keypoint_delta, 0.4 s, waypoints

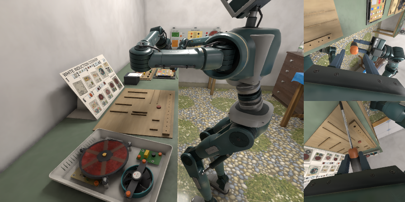R 147 301 1049, -41 70 -59, 83 1 -56, 28. L 103 221 986, 38 75 54, 43 -66 61, 56. Base. Camera 1275, 0 47 88, 100 1 0

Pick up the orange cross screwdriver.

R500500500510499494489499507 L529556539494508494502494506
